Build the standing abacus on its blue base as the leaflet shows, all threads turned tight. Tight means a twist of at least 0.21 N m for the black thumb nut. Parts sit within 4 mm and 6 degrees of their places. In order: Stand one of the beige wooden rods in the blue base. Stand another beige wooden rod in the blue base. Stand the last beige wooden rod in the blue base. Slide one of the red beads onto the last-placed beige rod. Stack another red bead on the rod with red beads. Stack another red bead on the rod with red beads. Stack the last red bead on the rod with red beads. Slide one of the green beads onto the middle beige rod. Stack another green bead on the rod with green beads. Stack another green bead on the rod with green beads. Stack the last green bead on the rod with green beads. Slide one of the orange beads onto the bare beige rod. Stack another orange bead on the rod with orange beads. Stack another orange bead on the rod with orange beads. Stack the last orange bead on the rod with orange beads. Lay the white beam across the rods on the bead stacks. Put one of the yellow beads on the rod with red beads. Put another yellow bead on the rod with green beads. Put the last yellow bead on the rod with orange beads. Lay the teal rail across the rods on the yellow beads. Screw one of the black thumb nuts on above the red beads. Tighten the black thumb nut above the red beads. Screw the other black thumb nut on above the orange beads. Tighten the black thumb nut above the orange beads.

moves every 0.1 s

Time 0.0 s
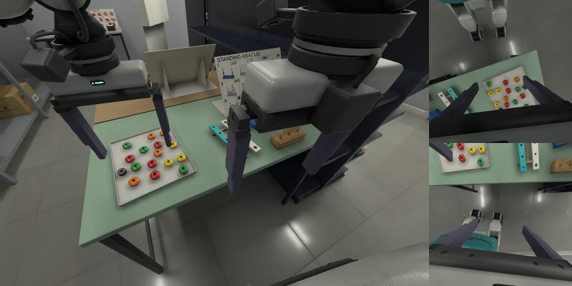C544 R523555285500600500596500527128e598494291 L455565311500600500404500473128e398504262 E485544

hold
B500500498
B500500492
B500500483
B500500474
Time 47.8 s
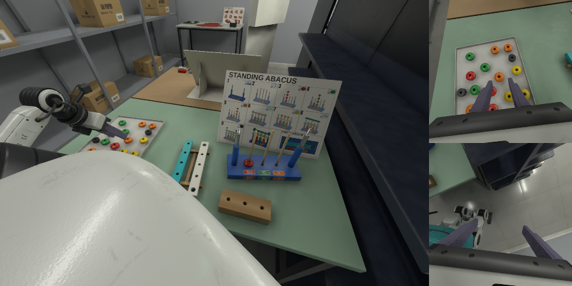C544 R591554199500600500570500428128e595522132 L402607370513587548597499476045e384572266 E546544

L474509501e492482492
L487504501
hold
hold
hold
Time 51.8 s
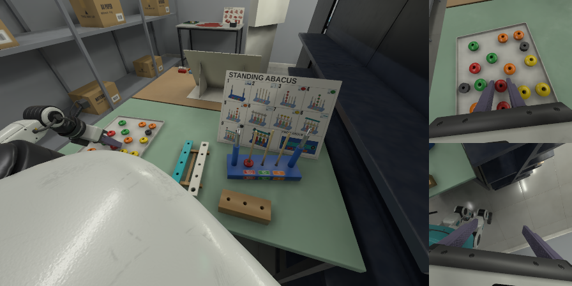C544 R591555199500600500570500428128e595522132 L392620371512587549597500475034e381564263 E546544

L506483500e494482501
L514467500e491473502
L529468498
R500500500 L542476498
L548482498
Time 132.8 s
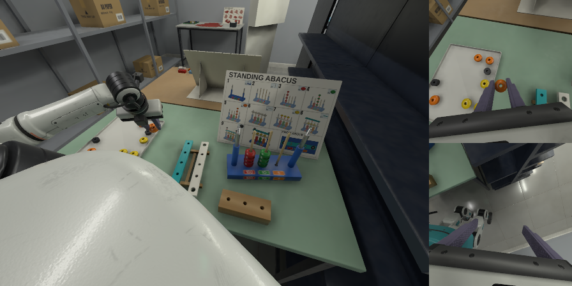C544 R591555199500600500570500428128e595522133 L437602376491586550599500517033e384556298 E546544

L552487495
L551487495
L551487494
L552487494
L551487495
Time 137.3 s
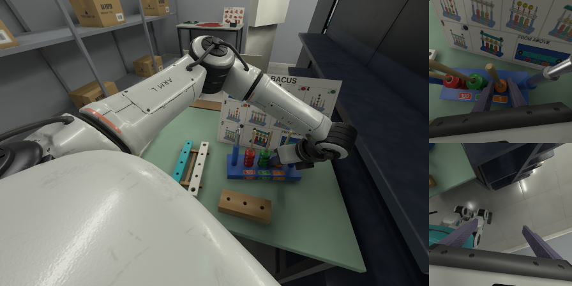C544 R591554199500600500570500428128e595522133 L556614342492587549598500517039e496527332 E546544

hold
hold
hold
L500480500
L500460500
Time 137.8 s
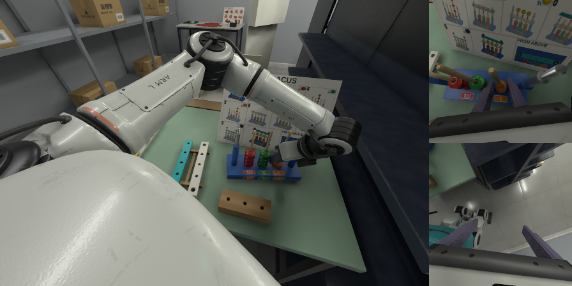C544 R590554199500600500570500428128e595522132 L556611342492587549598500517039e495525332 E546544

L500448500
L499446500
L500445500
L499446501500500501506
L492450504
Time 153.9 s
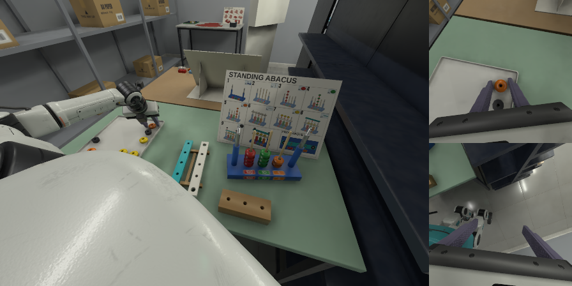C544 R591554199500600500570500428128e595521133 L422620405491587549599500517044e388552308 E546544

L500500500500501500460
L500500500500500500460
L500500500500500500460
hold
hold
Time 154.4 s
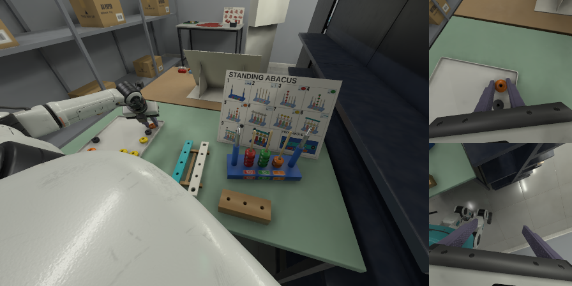C544 R591554199500600500570500428128e595521133 L422620405492587549599500517032e388552308 E546544

L500500500500500500467
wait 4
L506483498
L514467495
L527468488
L540476483e506495511
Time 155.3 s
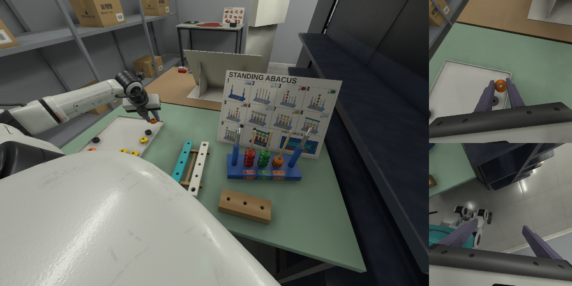C544 R591554199500600500570500428128e595521133 L428610402492586550599500517032e389551309 E546544

L547482481e510492517
L548484480e513490520
L548486479
L548486480
L548487480
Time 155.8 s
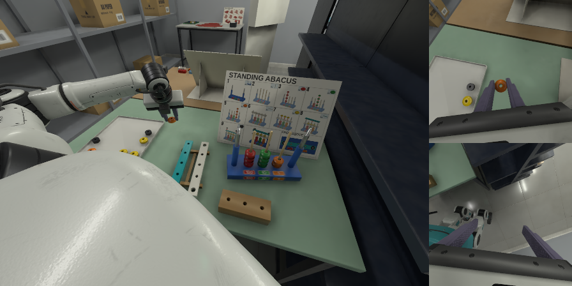C544 R591555199500600500570500428128e595522133 L454601391491586550599500517032e396545320 E546544

L548485480
L548485480
L548486479
L548486479
L548486479
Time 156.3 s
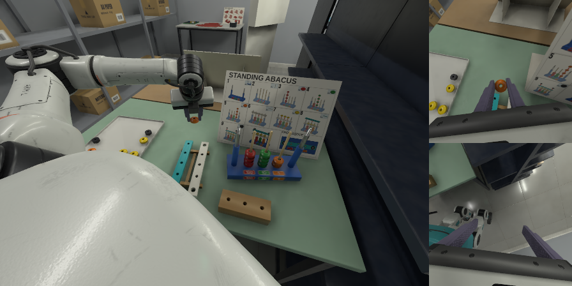C544 R591555199500600500570500428128e595522132 L481593380491586550599501517032e413530334 E546544

L548486480
L548485480
L548485480
L548485480
L548486480e550478503
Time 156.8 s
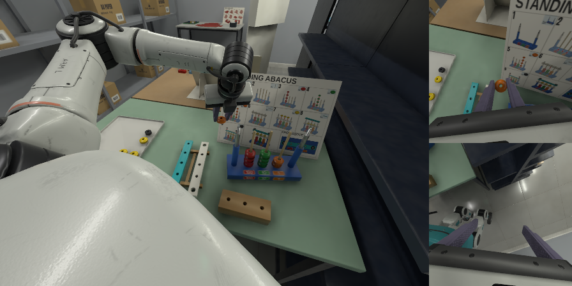C544 R591555199500600500570500428128e595522132 L507585369491586549599501517032e439519342 E546544

L548486480e550476498
L548485480500500499500
L547485480
L547485480
L548485480
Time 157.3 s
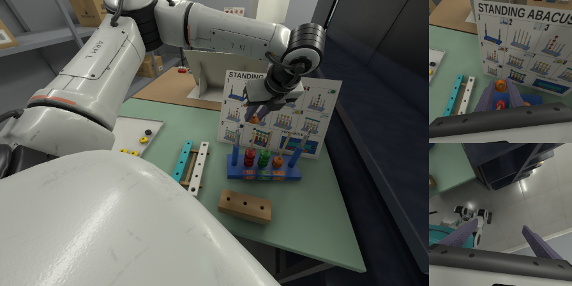C544 R591554199500600500570500428128e595521133 L531577359491586549598501517032e467509339 E546544

L547486480
L544487481
L533490486
L521494491
L510497496
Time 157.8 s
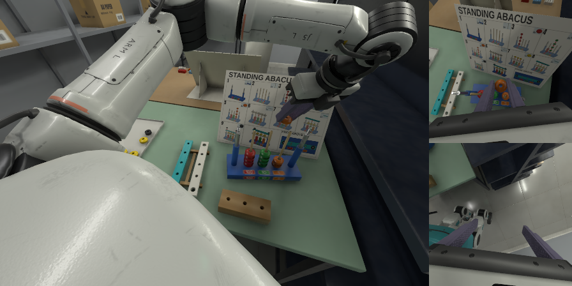C544 R590554199500600500570500428128e595521133 L553570350491586549598501517032e486507332 E546544

L503499499
Le500497499
hold
hold
L502503488
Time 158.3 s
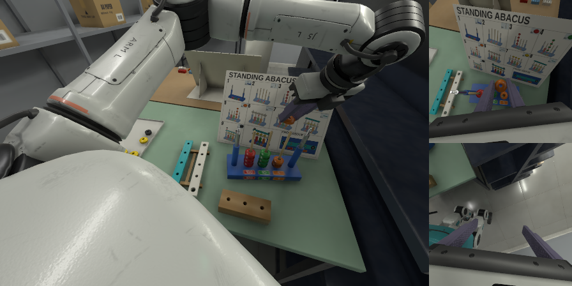C544 R591555199500600500570500428128e595522133 L555570349491586550599500517032e487506331 E546544

L504505477
L503508481
L501511492499500500500
L500516499
L500520500
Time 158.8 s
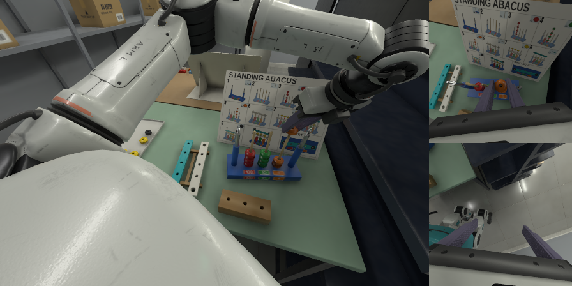C544 R591555199500600500570500428128e595522132 L556575342491587549599500517032e490508330 E546544

L500532500
L500543500
L500549500
L500548500
L500538500e506516501
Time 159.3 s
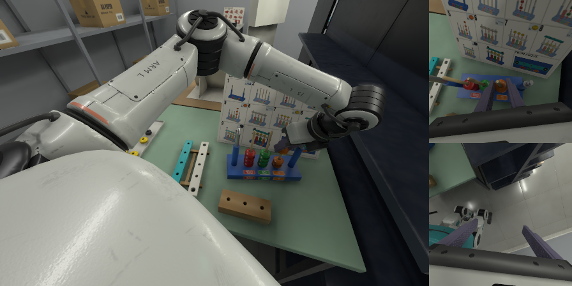C544 R591555199500600500570500428128e595522132 L556598342491587549598500517032e493519332 E546544

L500526500500500500510
L500513500500500500508
L500504499
hold
hold
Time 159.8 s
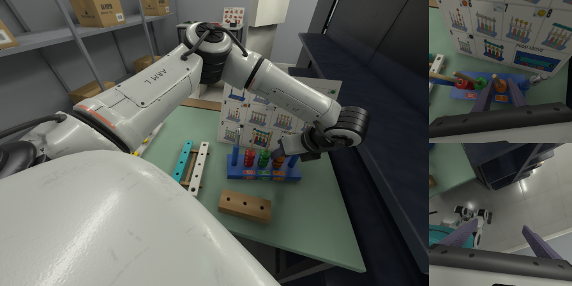C544 R591555199500600500570500428128e595522132 L556605342491587549598500517040e495522332 E546544

hold
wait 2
L500481501
L500461501
L500450500
L500448500
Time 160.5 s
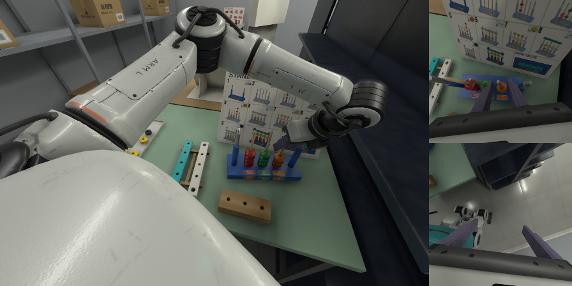C544 R591555199500600500570500428128e595522133 L556591342491587549599500517040e492515332 E546544

L499447501
L495450502500500500504
L478466508
L461484514
L452500518e455496516
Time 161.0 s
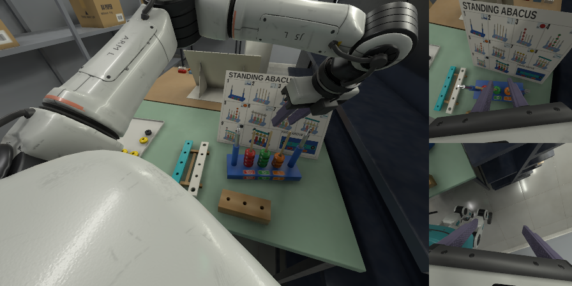C544 R591555199500600500570500428128e595522133 L547570345492587549599500517040e480506334 E546544

L450508518
L451512517
L451512518
L451512518500499501500
L450512517
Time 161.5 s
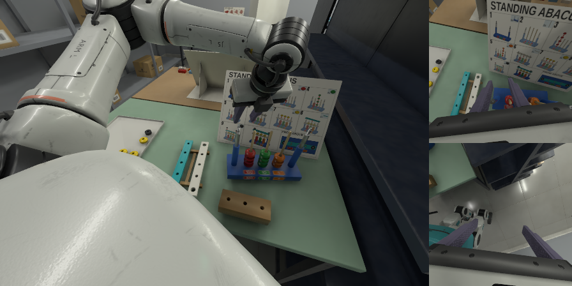C544 R591554199500600500570500428128e595522132 L519575355492587549599499517044e452510341 E546544

L451512517e449515500
L451512517e448517496
L450512516e448521492
L449512514
L449512512
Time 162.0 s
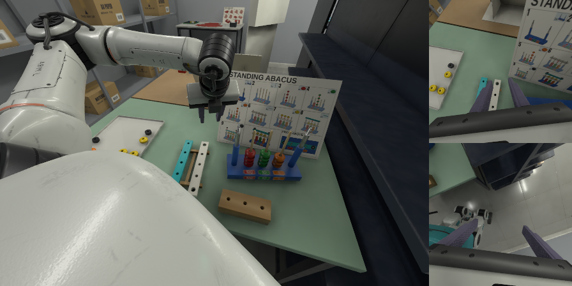C544 R591554199500600500570500428128e595522132 L492582364492587549599500517044e422521338 E546544

L449512509
L448512506
L448512503
L448512501
L448512499
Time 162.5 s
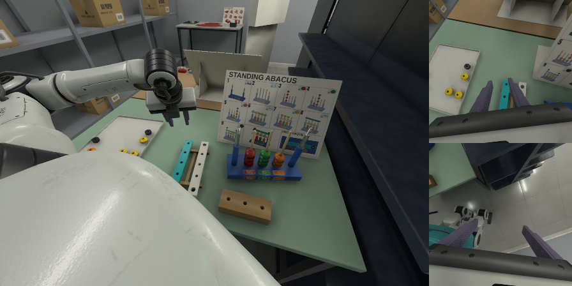C544 R591554199500600500570500428128e595522132 L464589366492587549599499517044e396544320 E546544

L447513498e470541449
L447512498e476538446
L448512498e482531445
L447513497e487525445
L447512497e490518447
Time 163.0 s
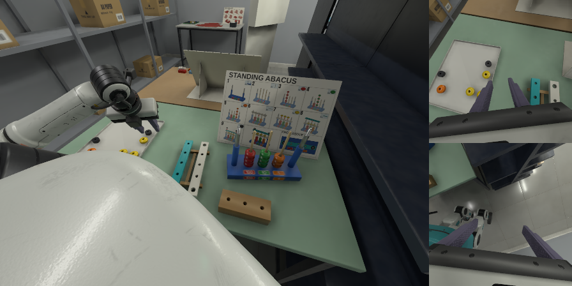C544 R591555199500600500570500428128e595522132 L435596365492587549599499517044e383563290 E546544

L448512497e494513450
L448512498500499501500e497510455
L449511498e500508461
L458509498e501505470
L468508498e499497478
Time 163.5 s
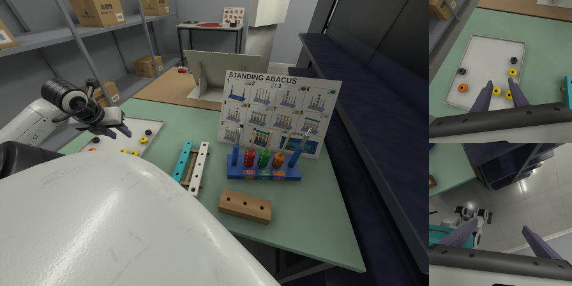C544 R591555199500600500570500428128e595522133 L408602364492587549598499517044e382569267 E546544

L472507499e490473479
L473507499e483443480
L473506499e484423484
Re500500500 L472506499e492421491
L472506499e499433498
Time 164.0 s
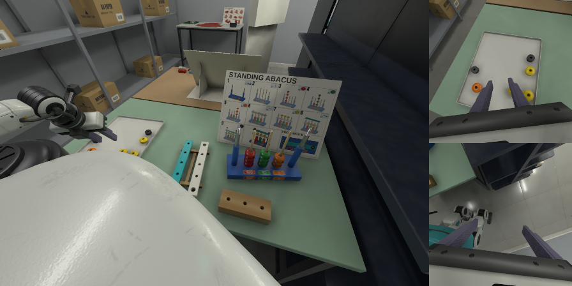C544 R591555199500600500570500428128e595522133 L392606363491587549598500518044e376538259 E546544

L465508498e504446503
L456510498e504465502
L459509498e502486500
L470507498e501497499
L483504499
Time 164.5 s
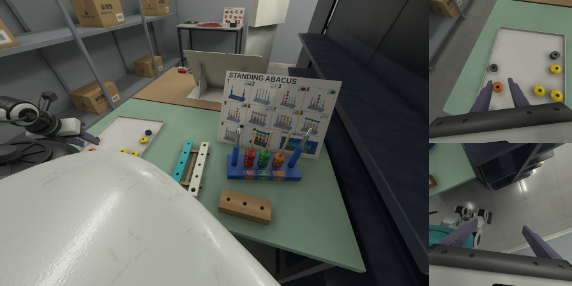C544 R591555199500600500570500428128e595522132 L372610362491587549598500518044e378522260 E546544

hold
hold
hold
hold
L500512500e500496506
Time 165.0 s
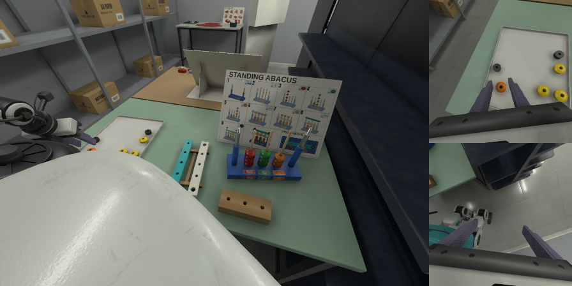C544 R591554199500600500570500428128e595521133 L371610362491587549598500518044e378522260 E546544

L499522500e500493513
L499523500e500493515
L499517500e501492515
L499509499e501495508
Le500500501
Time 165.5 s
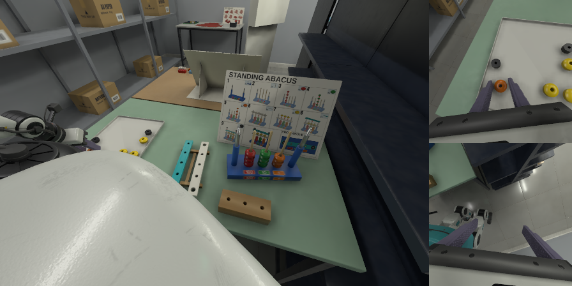C544 R591555199500600500570500428128e595522132 L370620362491587549598500518044e378519267 E546544

hold
L501500500
hold
hold
L500500500500501500460
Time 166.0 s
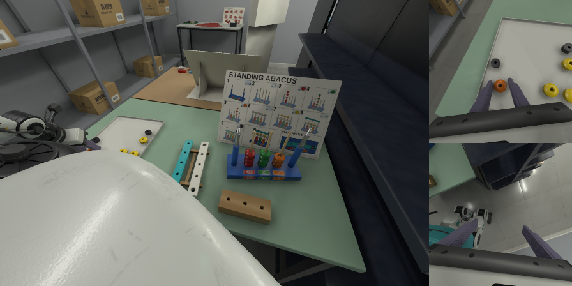C544 R591555199500600500570500428128e595522132 L370620362491587549598500518044e378520267 E546544

L500500500500501500460
L499500500500500500460
hold
L500500500500500500464
hold
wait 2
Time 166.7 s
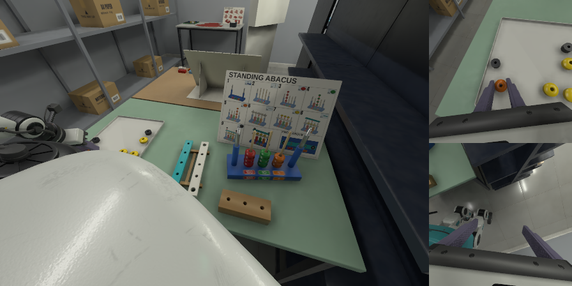C544 R591555199500600500570500428128e595522133 L370620362491587549598500517033e378520266 E546544

hold
hold
L507483500e506478503
L516467500e510467500
L532469500e509473499
L545479501e506483501
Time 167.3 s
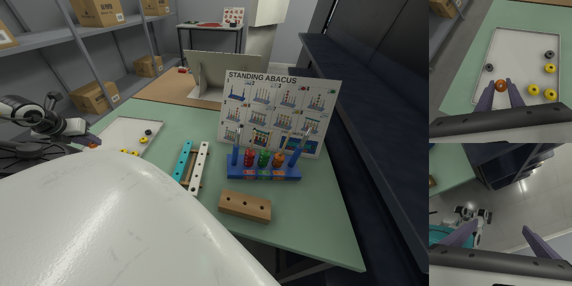C544 R591554199500600500570500428128e595522133 L380609362491587549598500518033e381510267 E546544

L551485501e504491505
L553488501e501498506
L554489501
L554489501
L553489500
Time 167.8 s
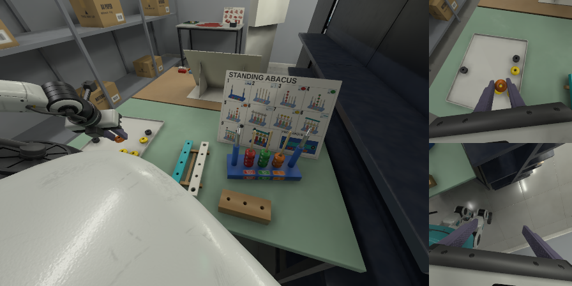C544 R591554199500600500570500428128e595522133 L410602362491587549598500518033e381508271 E546544

L553489500
L553489501
L553489501
L553489501
L553489501
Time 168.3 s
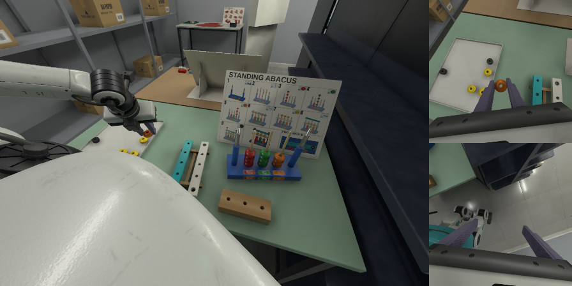C544 R591554199500600500570500428128e595522133 L439595363491587549598500518033e383513290 E546544

L554489500
L554489500
L553489500
L552489500
L553489499
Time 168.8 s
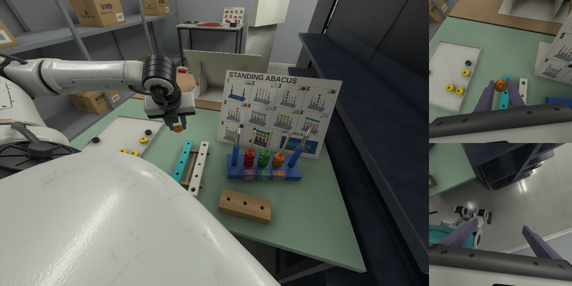C544 R591554199500600500570500428128e595522132 L466590362491587549598500517033e397531321 E546544

L553489498e557543549
L553489496501500500500
L553488495e563517532
L551490493500500500500e556496525
L549489492e553480518
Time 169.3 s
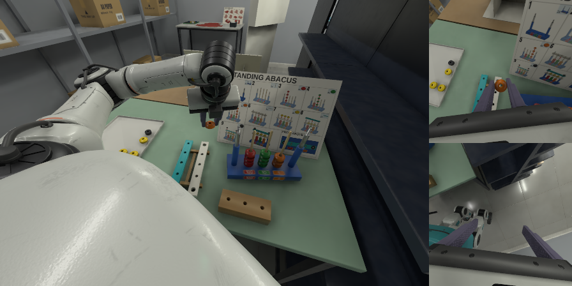C544 R591554199500600500570500428128e595521133 L494584360491587549598501518033e429544342 E546544

L549488491e551479513
Re500500500 L551489490e552479508
L552490490e553479503
L553488490e550475499
L553488490e548470494
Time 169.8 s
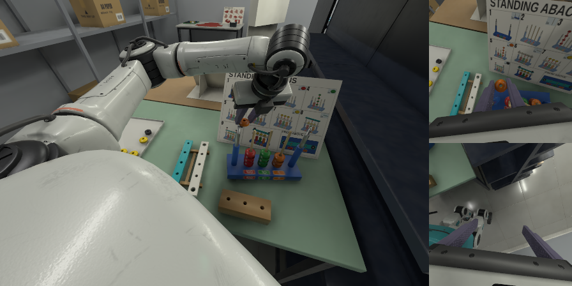C544 R591554199500600500570500428128e595522133 L525577354490587549598501518033e459532345 E546544

L553489489e547464488
L552489489e545465483
L551488490e543468479
L543491492e536474479
L532493494e527485483
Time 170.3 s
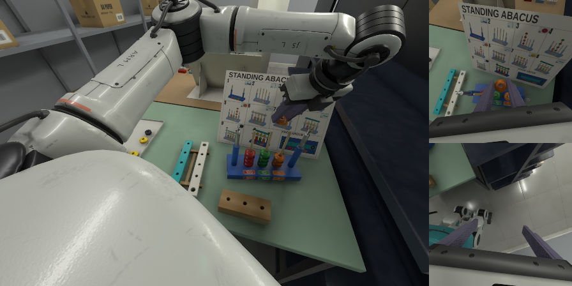C544 R591555199500600500570500428128e595521133 L551571350490587549598501518033e484514336 E546544

L518496496
L507500499
hold
hold
L502502488e504492495
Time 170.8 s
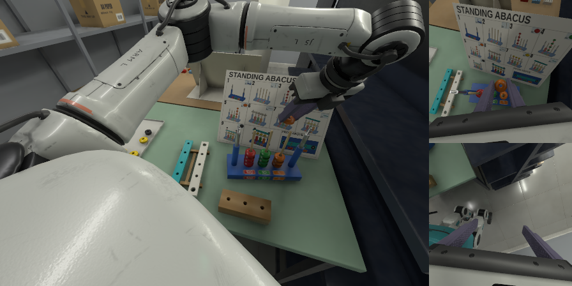C544 R591554199500600500570500428128e595521132 L555570348491587549598500518033e487512333 E546544

L503504477e508488491
L503506481
L501510492
L500513498
L500517500
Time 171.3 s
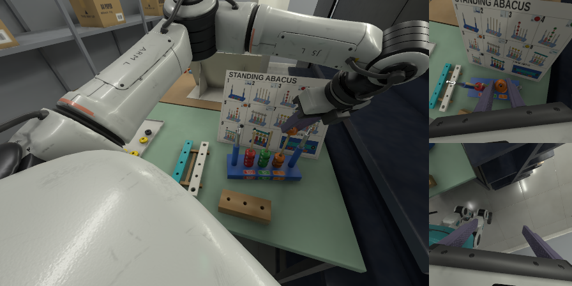C544 R591554199500600500570500428128e595522132 L556575342491587549598500518033e490511331 E546544

L500527500
L500537500
L500543500
L500542500
L500534500
